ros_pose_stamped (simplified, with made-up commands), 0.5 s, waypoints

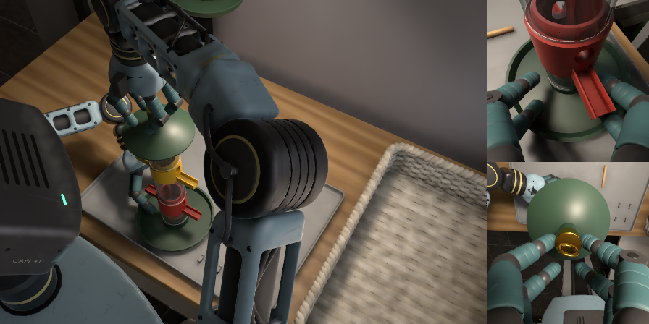R 362 105 363, -1 0 -100, 8 -100 0, 23, tips 19 -19 131, 19 20 131, -19 16 130, -19 -17 130. L 395 143 36, -26 -72 -64, -94 34 0, 60, tips 19 38 131, 19 -38 131, -19 -38 131, -19 38 131. Base. Camera -5 -303 970, 50 31 -81, 54 -84 1
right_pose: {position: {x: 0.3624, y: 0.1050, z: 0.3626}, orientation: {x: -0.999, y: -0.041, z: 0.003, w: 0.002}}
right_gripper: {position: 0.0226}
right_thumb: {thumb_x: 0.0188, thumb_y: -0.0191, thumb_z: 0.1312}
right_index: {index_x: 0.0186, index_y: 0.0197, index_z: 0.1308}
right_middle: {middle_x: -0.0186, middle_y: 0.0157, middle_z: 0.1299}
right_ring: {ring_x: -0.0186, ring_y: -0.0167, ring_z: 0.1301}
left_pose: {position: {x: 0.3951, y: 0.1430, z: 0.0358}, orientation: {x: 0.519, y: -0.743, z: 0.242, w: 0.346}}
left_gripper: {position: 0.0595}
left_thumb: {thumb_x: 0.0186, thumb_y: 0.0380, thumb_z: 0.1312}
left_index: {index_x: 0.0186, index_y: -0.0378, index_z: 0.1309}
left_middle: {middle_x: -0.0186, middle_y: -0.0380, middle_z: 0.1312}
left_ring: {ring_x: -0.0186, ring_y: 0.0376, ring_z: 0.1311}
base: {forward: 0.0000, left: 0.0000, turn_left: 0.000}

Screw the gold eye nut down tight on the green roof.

right_pose: {position: {x: 0.3635, y: 0.1041, z: 0.3620}, orientation: {x: -0.997, y: -0.074, z: 0.003, w: 0.002}}
right_gripper: {position: 0.0328}
right_thumb: {thumb_x: 0.0187, thumb_y: -0.0244, thumb_z: 0.1311}
right_index: {index_x: 0.0186, index_y: 0.0251, index_z: 0.1308}
right_middle: {middle_x: -0.0186, middle_y: 0.0213, middle_z: 0.1301}
right_ring: {ring_x: -0.0186, ring_y: -0.0221, ring_z: 0.1302}
left_pose: {position: {x: 0.3946, y: 0.1424, z: 0.0301}, orientation: {x: 0.520, y: -0.743, z: 0.242, w: 0.345}}
left_gripper: {position: 0.0600}
left_thumb: {thumb_x: 0.0186, thumb_y: 0.0375, thumb_z: 0.1311}
left_index: {index_x: 0.0186, index_y: -0.0376, index_z: 0.1309}
left_middle: {middle_x: -0.0186, middle_y: -0.0426, middle_z: 0.1313}
left_ring: {ring_x: -0.0186, ring_y: 0.0395, ring_z: 0.1318}
base: {forward: 0.0001, left: 0.0001, turn_left: 0.000}
